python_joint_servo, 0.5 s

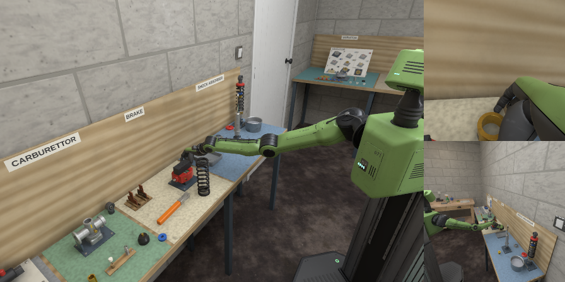R joints 52 32 34 -43 63, 702 -562 19, 47 7 -88, 30 -95 9, 38, tips 15 10 124, 15 84 125, 6 43 75, -10 40 66. Torso joints 577. Base. Camera 741 554 768, -15 -86 -48, -98 19 -3
arm.servo_j([0.904, 0.552, 0.586, -0.753, 1.105])
arm.gripper.move(0.038)
arm.move_thumb(0.015, 0.010, 0.124)
arm.move_index(0.015, 0.084, 0.125)
arm.move_middle(0.006, 0.043, 0.075)
arm.move_ring(-0.010, 0.040, 0.066)
torso.move(0.577)
base.move(0.000, 0.000, 0.000)

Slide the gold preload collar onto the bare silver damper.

arm.servo_j([0.901, 0.553, 0.590, -0.756, 1.106])
arm.gripper.move(0.027)
arm.move_thumb(0.015, 0.018, 0.124)
arm.move_index(0.015, 0.075, 0.125)
arm.move_middle(0.007, 0.043, 0.074)
arm.move_ring(-0.010, 0.040, 0.067)
